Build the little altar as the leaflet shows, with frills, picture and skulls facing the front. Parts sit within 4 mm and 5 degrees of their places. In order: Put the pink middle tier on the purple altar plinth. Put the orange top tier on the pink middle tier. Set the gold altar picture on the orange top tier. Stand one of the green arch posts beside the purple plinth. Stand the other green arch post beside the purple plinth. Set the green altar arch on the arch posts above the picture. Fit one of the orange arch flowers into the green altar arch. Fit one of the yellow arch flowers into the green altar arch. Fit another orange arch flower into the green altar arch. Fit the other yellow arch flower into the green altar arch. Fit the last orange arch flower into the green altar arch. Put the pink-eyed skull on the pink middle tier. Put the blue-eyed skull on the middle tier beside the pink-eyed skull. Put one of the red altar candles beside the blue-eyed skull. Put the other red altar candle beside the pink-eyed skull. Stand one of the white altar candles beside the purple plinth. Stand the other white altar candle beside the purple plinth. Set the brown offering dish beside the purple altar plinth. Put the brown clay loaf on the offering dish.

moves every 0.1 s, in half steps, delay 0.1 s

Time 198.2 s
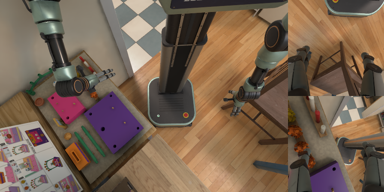C572 R432676322513586548586466537126t500425646i512574647m488574647e422574355 L623742308512599504499496600126t500575645i512426647m488426647e607608328

R403506447486488505500
R405506447486488505500
R403506445486488505500
R405506445486488505500
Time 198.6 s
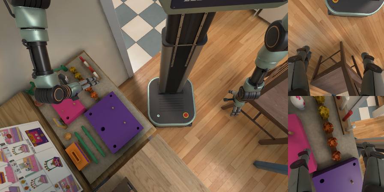C572 R411677311508591541583472547126t500425646i512574647m488574647e416572347 L623742308512599504499496600126t500575645i512426647m488426647e607608328

R405504447486488505500
R407500453484486507500
R416478464479482515500
R433458482473480519500
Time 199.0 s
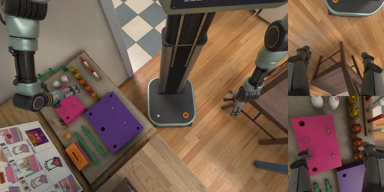C572 R391678301501595532580480557126t500425646i512574647m488574647e415573339 L623742308512599504499496600126t500575645i512426647m488426647e608608328

R458464494473482519500
R480486501481486513500
R494498502490492507500
hold
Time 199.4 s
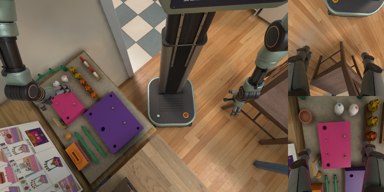C572 R382673299487598516573499568126t500425646i512574647m488574647e407558340 L623742308512599504499496600126t500575645i512426647m488426647e607608328

hold
hold
hold
hold
R504496504
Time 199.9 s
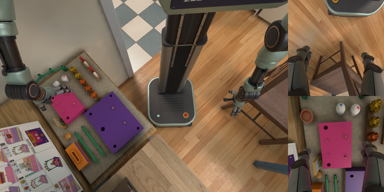C572 R382673299486598516573499568126t500425646i512574647m488574647e407557341 L623742308512599504499496600126t500575645i512426647m488426647e607608328

hold
hold
hold
R504514496498500502500
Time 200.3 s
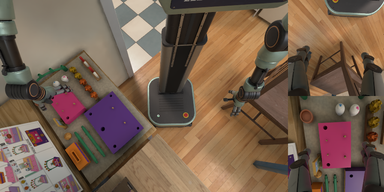C572 R383673299486598516573499568126t500425646i512574647m488574647e406556340 L623742308512599504499496600126t500575645i512426647m488426647e607608328

R506528492
R506536494
R504532498
R504520500
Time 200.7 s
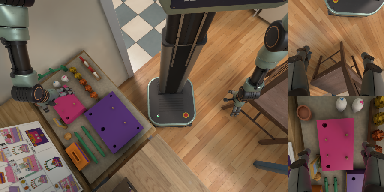C572 R383679298486598515573500568126t500425646i512574647m488574647e411565342 L623742308512599504499496600126t500575645i512426647m488426647e607608328

hold
hold
hold
R500514500
R500532500
